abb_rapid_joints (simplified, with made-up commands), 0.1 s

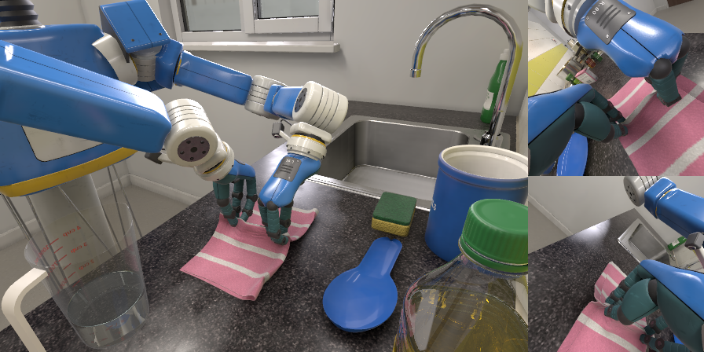R joints 103 31 -105 93 -50 29 143, 484 119 40, 0 -3 -100, -9 100 -3, 0, tips 12 31 124, 20 45 123, 4 46 125. L joints 49 46 -38 88 93 -75 -47, 582 120 38, 0 -4 -100, -8 100 -4, 0, tips 16 -38 125, 22 -52 126, 4 -50 125. Torso joints 613. Camera 865 -224 384, -59 66 -46, 76 64 -6
T_ROB_R: MoveAbsJ [102.7,31.0,-105.2,93.4,-50.3,29.3,142.7], v10, fine, tool0;
T_ROB_R: g_MoveTo 0.0;
T_ROB_R: Set_thumb [12.2,31.0,124.1];
T_ROB_R: Set_index [19.7,44.6,123.5];
T_ROB_R: Set_middle [3.7,46.2,125.3];
T_ROB_L: MoveAbsJ [49.5,46.2,-38.2,87.9,93.5,-74.9,-47.3], v10, fine, tool0;
T_ROB_L: g_MoveTo 0.0;
T_ROB_L: Set_thumb [15.7,-37.5,124.9];
T_ROB_L: Set_index [21.8,-51.6,125.9];
T_ROB_L: Set_middle [3.9,-49.8,124.6];
Set_torso [612.8];

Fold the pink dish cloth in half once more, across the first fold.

T_ROB_R: MoveAbsJ [107.0,36.8,-104.1,96.8,-48.5,34.8,142.8], v300, fine, tool0;
T_ROB_R: Set_thumb [16.2,44.5,121.1];
T_ROB_R: Set_index [19.6,38.5,121.1];
T_ROB_R: Set_middle [4.8,42.2,123.3];
T_ROB_L: MoveAbsJ [53.8,45.7,-37.8,89.0,95.8,-75.5,-43.0], v300, fine, tool0;
T_ROB_L: Set_thumb [16.4,-52.0,119.9];
T_ROB_L: Set_index [20.4,-41.2,121.8];
T_ROB_L: Set_middle [4.2,-46.8,122.8];
Set_torso [613.7];
